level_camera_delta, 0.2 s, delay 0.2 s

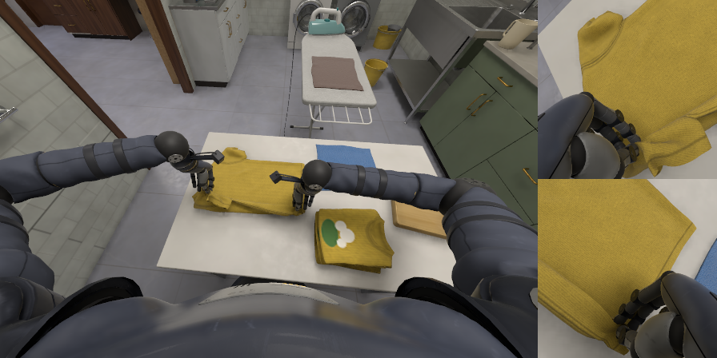R 101 587 257, -4 90 -44, 5 44 90, 0, tips 16 44 122, 23 56 126, 5 56 125, -13 50 122, -27 52 109. L -211 533 297, -4 90 -44, -8 -44 -89, 0, tips 17 -47 121, 23 -58 126, 3 -54 125, -13 -50 121, -28 -52 109. Base. Head 0 57. Camera 631, 0 84 54, 100 0 0

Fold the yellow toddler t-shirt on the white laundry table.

R500500507491501501500t503521490i497484493m500491496r500500500l500500500 L502507526491493504500t501481490i496518493m501506497r500500500l500500500 B500500500 E499500
